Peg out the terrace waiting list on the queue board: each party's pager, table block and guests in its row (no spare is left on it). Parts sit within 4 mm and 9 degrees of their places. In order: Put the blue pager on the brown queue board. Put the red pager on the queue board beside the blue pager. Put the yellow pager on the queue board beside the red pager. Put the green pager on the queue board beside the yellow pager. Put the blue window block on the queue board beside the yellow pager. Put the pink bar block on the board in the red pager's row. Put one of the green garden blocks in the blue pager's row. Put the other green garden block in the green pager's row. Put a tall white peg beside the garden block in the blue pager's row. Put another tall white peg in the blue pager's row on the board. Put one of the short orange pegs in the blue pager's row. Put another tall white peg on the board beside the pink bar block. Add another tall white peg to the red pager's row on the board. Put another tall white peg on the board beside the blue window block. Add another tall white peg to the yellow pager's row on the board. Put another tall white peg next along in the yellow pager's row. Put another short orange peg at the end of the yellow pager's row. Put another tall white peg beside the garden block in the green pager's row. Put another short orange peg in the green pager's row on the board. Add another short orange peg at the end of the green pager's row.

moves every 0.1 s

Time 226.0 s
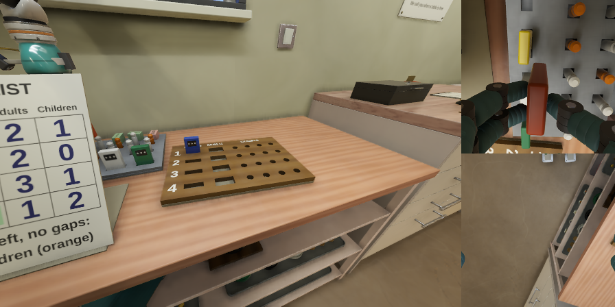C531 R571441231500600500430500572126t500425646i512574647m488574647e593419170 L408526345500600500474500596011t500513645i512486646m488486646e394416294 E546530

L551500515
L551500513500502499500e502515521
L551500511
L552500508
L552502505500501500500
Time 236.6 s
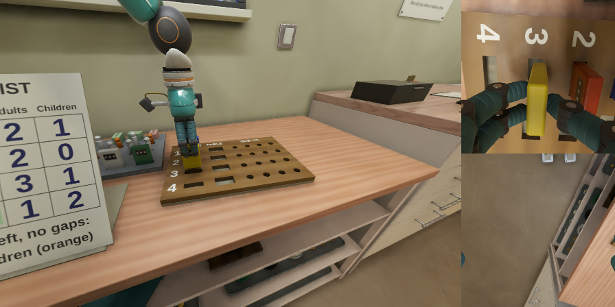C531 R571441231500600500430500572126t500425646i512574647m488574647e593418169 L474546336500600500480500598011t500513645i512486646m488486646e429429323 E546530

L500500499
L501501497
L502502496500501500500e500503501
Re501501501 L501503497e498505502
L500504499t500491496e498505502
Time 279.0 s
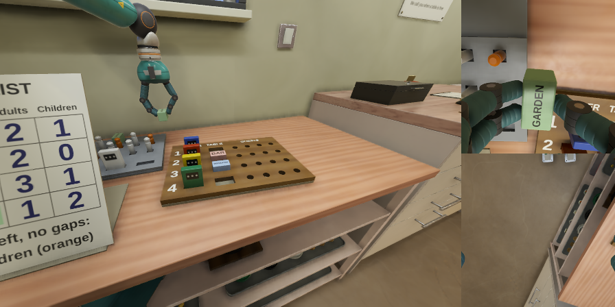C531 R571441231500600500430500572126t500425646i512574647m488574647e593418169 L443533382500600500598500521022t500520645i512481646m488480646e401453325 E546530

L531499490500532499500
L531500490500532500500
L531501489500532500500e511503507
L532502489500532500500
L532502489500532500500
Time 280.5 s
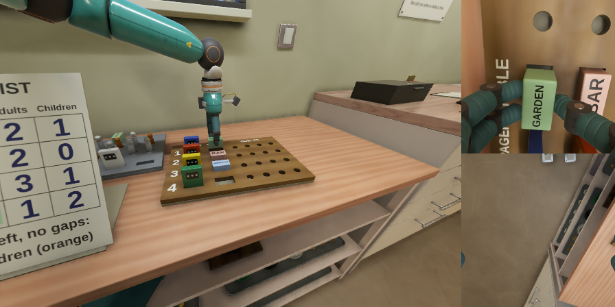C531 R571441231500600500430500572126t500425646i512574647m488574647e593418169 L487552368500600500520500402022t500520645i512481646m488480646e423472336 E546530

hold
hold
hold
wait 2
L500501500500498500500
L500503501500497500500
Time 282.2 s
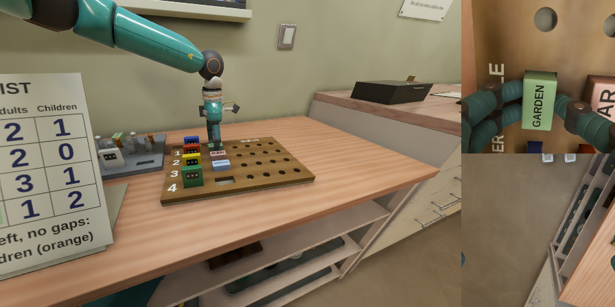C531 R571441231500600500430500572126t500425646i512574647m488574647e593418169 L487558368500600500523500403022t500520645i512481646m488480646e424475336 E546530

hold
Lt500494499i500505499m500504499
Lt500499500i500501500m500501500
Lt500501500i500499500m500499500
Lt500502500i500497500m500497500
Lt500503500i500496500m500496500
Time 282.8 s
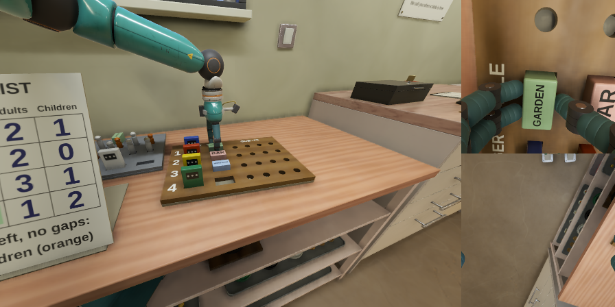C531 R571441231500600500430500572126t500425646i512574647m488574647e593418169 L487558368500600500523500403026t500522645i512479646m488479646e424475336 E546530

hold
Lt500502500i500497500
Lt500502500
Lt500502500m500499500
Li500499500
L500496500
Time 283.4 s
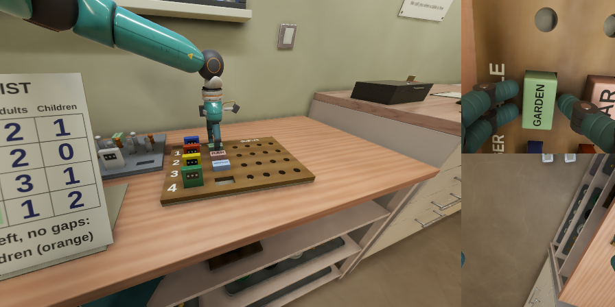C531 R571441231500600500430500572126t500425646i512574647m488574647e593418169 L487558368500600500523500403034t500526646i512475647m488475646e424475336 E546530

L500486500
L495477501500494500500
L485472504500481500500
L475473506500471500500
L471480507499467500500
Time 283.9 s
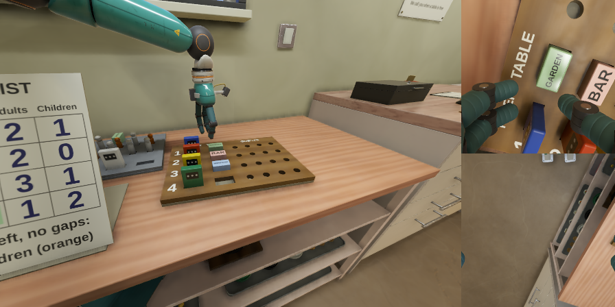C531 R571441231500600500430500572126t500425646i512574647m488574647e593418169 L479545370500600501552500414034t500526646i512475647m488475646e418468335 E546530

L470488506499466500500
L472493506499466500500
L473494506500466500500
L474496506500466501500
L475497505499466501500e490488494
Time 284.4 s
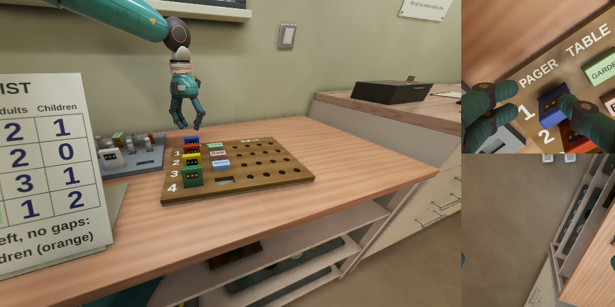C531 R571441231500600500430500572126t500425646i512574647m488574647e593418169 L464542373500600500593500462034t500526646i512475647m488475646e409461331 E546530

L476498506500466500500
L477497506500466500500
L477499505500466500500
L478499505500466500500
L478499505500466500500
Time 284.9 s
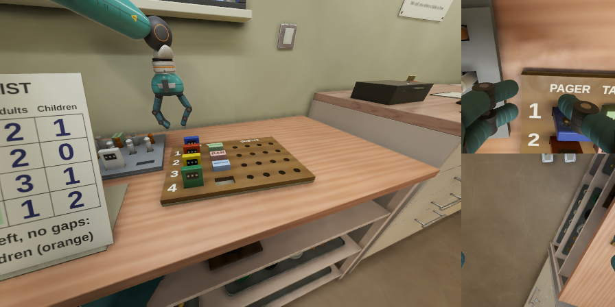C531 R571441231500600500430500572126t500425646i512574647m488574647e593418169 L452541376500600500597500526034t500526646i512475647m488475646e403456327 E546530

L479500505499466500500
L479500504499466500500
L479500504500466500500
L479500505500466500500
L479500505500466500500
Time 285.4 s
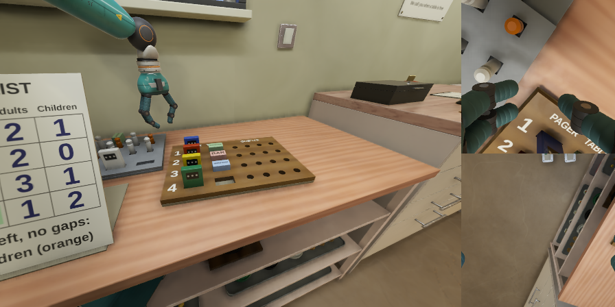C531 R571441231500600500430500572126t500425646i512574647m488574647e593418169 L440541378501600500562500579034t500526646i512475647m488475646e400453324 E546530

L479500504500467501500
L479500504500467500500
L479500505500466500500
L479500505500466500500
L479500505500466500500
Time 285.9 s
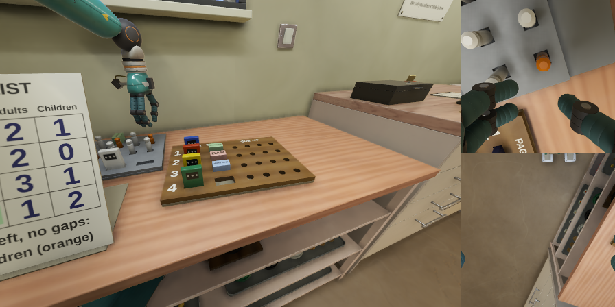C531 R571441231500600500430500572126t500425646i512574647m488574647e593418169 L429541381500600500503500600034t500526646i512475647m488475646e397451322 E546530

L478500504499466500500
L478500504499466500500
L478501505500466500500
L478501505500466500500
L477501505500466500500
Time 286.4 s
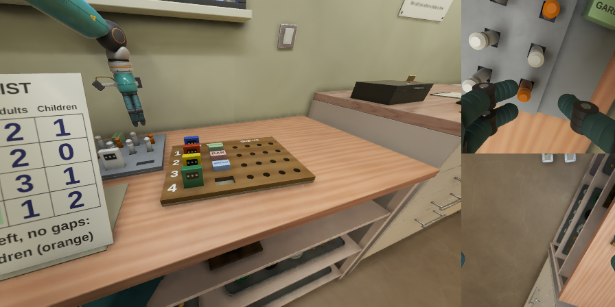C531 R571441231500600500430500572126t500425646i512574647m488574647e593418169 L417541383501600500442500581034t500526646i512475647m488475646e396450321 E546530

L476501505500467501500
L476502505500467501500
L476503505500466500500
L474504506500466500500
L472505506500466500500
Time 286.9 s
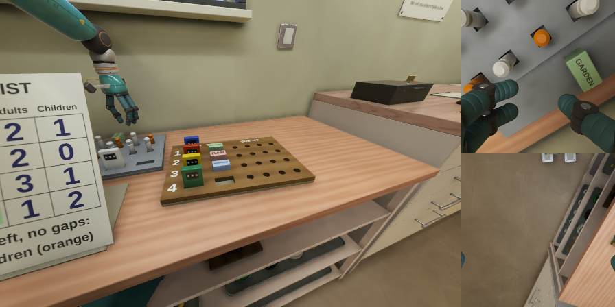C531 R571441231500600500430500572126t500425646i512574647m488574647e593418169 L403542387500600500405500531034t500526646i512475647m488475646e395451320 E546530

L471509506500466500500
L470514506500467500500
L474517505500470500500
L482520503500476500500
L491517502500484501500
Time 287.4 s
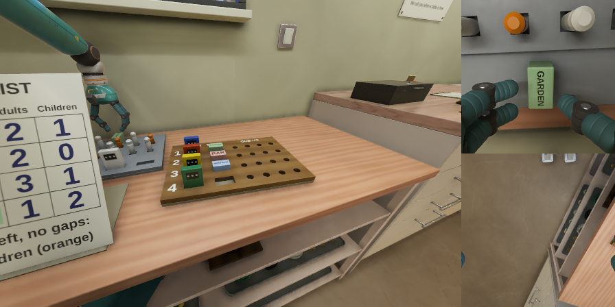C531 R571441231500600500430500572126t500425646i512574647m488574647e593418169 L391551389500600500403500477034t500526646i512475647m488475646e396458323 E546530

L497509501500493501500
hold
hold
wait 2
Re499500500 L500506499e503500502
L500512499
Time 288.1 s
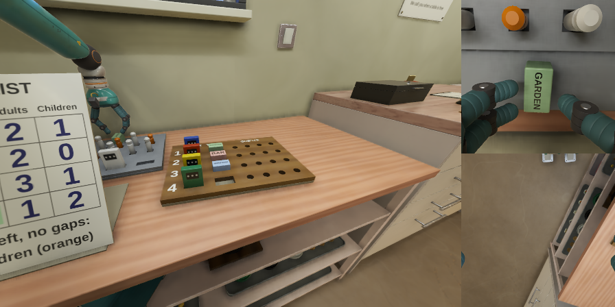C531 R571441231500600500430500572126t500425646i512574647m488574647e593418169 L390553389500600500404500474034t500526646i512475647m488475646e397460324 E546530

L501514499
L500511500
L500507499
hold
L500500500
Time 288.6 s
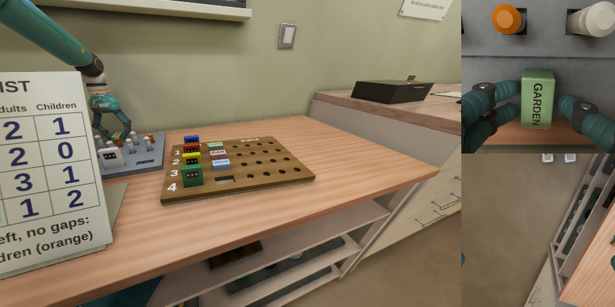C531 R571441231500600500430500572126t500425646i512574647m488574647e593417169 L390557389500600500403500474034t500526646i512475647m488475646e398462325 E546530

hold
Lt500496500i500504500m500504500
Lt500495500i500505500m500505500
Lt500495500i500505500
Lt500496500i500505500m500505500
Lt500496499i500502499m500502499
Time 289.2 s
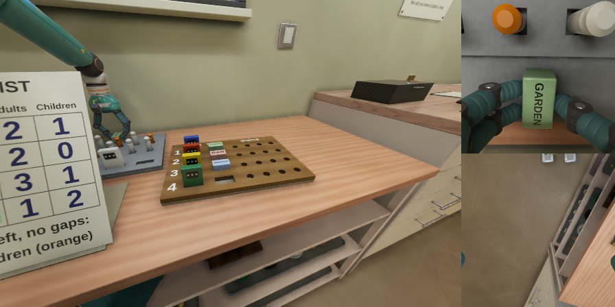C531 R571441231500600500430500572126t500425646i512574647m488574647e593417169 L390557389500600500403500474025t500522646i512480647m488480647e398462325 E546530

Lt500492497i500505498m500505498
Lt500488495i500508497m500508497
hold
L500498500i500509498m500509498
L501490500500501500500t500490497
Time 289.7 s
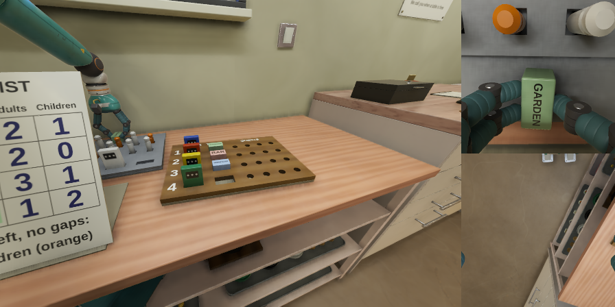C531 R571441231500600500430500572126t500425646i512574647m488574647e593417169 L390557389500600500403500474022t500519645i512480646m488480646e398462325 E546530

L505479500500502500500
L516468498500506500500i500509497
L529463495500510500500
L540467492500513500500
L548474489500516499500
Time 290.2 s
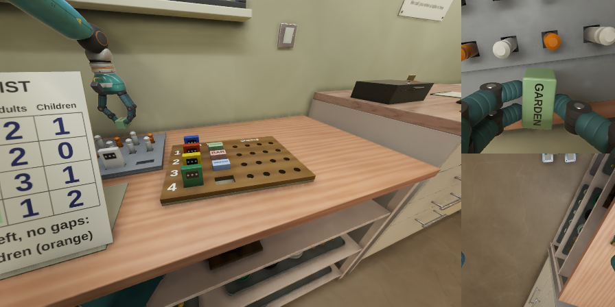C531 R571441231500600500430500572126t500425646i512574647m488574647e593417169 L405540386500600500400500491022t500520645i512481646m488481646e395450321 E546530

L552481486500518499500
L553486485500519500500
L552490483499520500500
L552492480499521500500
L552494478500522499500
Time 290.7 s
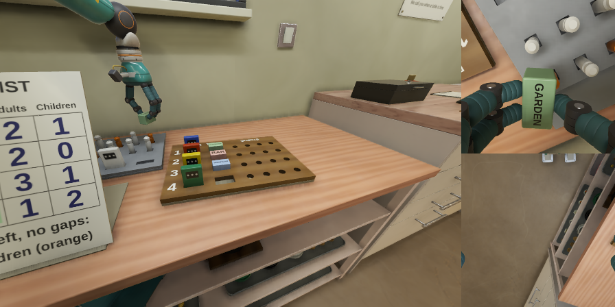C531 R571441231500600500430500572126t500425646i512574647m488574647e593417169 L433534376499600500404499528022t500520645i512481646m488481646e396446319 E546530

L552496476500522499500
L551498474500523499500
L549499472499523500500
L548500470499523500500
L547501468500523500500
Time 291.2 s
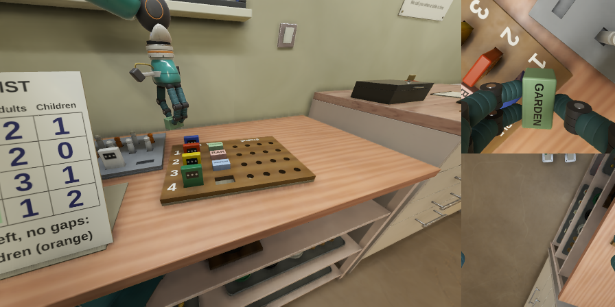C531 R571441231500600500430500572126t500425646i512574647m488574647e593417169 L460533361500600500425500566022t500520645i512481646m488481646e400450324 E546530

L545502466500523499500
L544504464499522499500e518510513
Re501502502 L542506463499521500500
L541508462500520500500
L538516460499518500500
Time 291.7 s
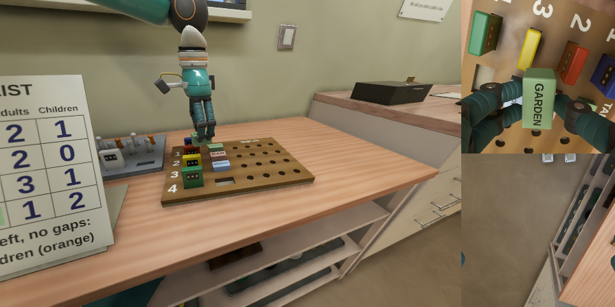C531 R571442231500600500430500572126t500425646i512574647m488574647e593419169 L483538341500600500457500590022t500520645i512481646m488481646e410459331 E546530

L537517461500517499500
L531524464500516499500
L525531468500513500500
L516530479500509500500
L507524490500506500500
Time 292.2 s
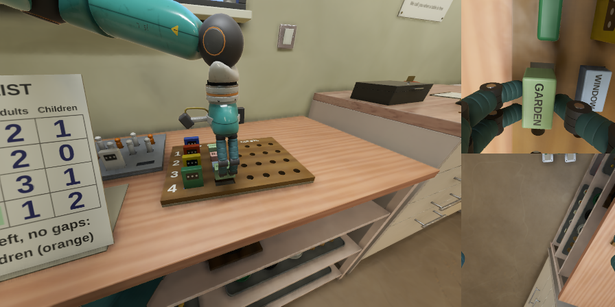C531 R571442231500600500430500572126t500425646i512574647m488574647e593419169 L496552326500600500480500598022t500520645i512481646m488481646e425472336 E546530

L502514498
L500505500
hold
hold
L499500501
L499501503
